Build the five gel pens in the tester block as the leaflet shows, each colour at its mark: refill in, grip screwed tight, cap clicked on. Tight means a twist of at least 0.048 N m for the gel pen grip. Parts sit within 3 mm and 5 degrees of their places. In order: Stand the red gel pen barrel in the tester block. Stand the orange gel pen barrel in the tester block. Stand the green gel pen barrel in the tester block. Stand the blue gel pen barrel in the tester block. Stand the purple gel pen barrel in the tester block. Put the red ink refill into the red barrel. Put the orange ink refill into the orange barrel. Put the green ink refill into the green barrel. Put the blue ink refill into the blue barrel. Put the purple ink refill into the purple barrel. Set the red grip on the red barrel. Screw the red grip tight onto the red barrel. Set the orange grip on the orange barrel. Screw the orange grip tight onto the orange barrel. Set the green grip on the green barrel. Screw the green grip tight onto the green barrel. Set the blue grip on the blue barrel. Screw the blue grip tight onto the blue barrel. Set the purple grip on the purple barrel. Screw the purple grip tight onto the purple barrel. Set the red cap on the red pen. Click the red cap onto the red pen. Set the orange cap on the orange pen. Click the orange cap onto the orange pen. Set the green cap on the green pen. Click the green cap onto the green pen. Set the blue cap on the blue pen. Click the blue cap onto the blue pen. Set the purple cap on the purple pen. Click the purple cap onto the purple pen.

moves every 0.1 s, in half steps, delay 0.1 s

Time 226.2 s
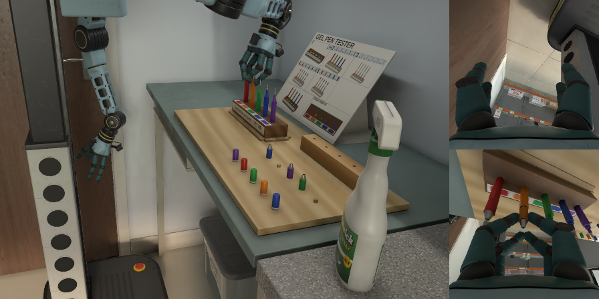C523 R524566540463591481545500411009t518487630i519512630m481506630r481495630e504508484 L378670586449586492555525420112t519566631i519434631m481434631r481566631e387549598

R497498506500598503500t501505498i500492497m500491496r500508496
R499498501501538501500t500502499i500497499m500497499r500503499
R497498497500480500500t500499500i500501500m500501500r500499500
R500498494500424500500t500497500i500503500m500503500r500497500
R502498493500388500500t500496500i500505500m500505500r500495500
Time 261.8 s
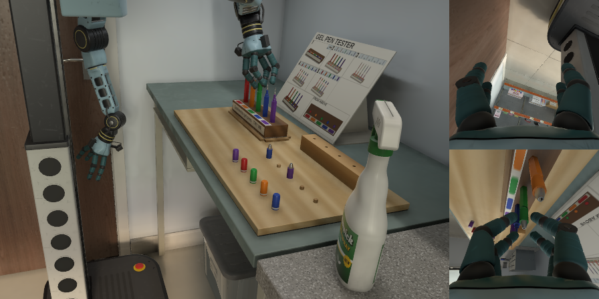C523 R534565527532591473565500576019t519482631i519518631m481518631r481482631e508495467 L378670586449586492555525420112t519566631i519434631m481434631r481566631e387549598

R500498506500356500500
R498500507499356501500
R497500508500356500500e482472411
R497498508500356500500e479474420
R495498510501356499500e479472432
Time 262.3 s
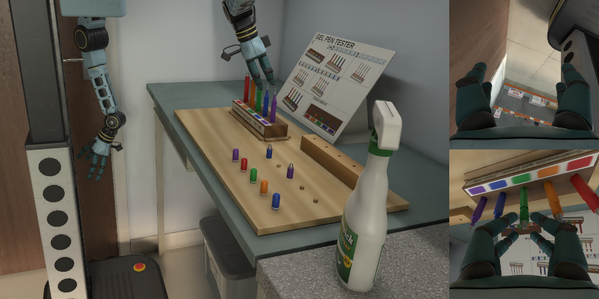C523 R534565530540591512470500596019t519483631i519518631m481518631r481482631e506489450 L378670586449586492555525420112t519566631i519434631m481434631r481566631e387549598

R494496511501360499500
R495496510503382500500
R498496507503410500500t500506500i500496501m500496501r500506500
R498496504503446500500
R499498501501476499500t500506500i500495500m500496500r500506500
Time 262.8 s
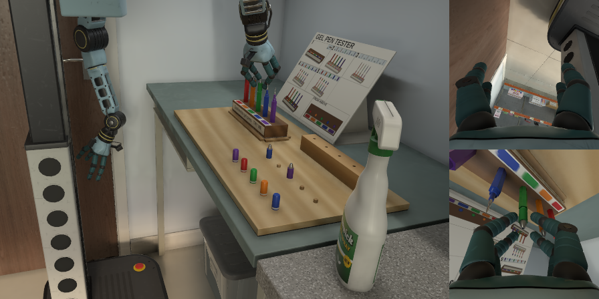C523 R533565532519591537411500545017t519484631i519517631m481518631r481483631e504486443 L378670586449586492555525420112t519566631i519434631m481434631r481566631e387549598

Rt500501500i500499500m500494500r500506500
R497498500500500500500m500494500r500506500
Rm500495500r500506500
Rm500494499r500505499
Rm500494499
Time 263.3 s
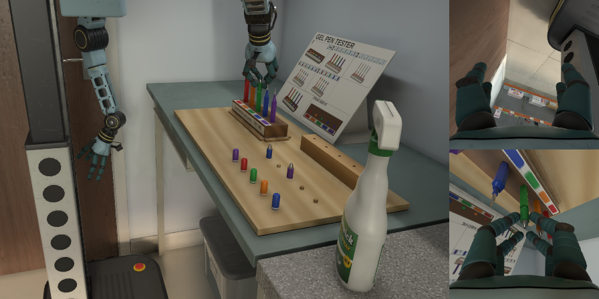C523 R533565532515591540407500536012t519487632i519515632m481510631r481492631e504486443 L378670586449586492555525420112t519566631i519434631m481434631r481566631e387549598

Rt500504498i500494498m500496498r500504498
R499500499500516500500t500508497i500489496m500492496r500508496
R502500496500542500500t500505498i500492497m500495497r500506497
R502500493500576500500
R505500490500612500500t500505498i500492497m500495498r500506497
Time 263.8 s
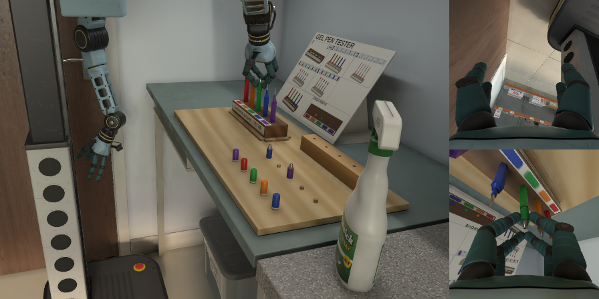C523 R533565532518591538410500543010t519488631i519514631m481507630r481495631e504486443 L378670586449586492555525420112t519566631i519434631m481434631r481566631e387549598

R505498490500638500500t500506498i500491497m500493497r500507497e519512551
R505498490500652497500t500507497i500490496m500492496r500509496
R503498489500656497500t500508497i500488495m500491495r500510495
R501498489500658497500i500487495m500489495r500511495
R496496487500660497500t500509497i500486495e514530596
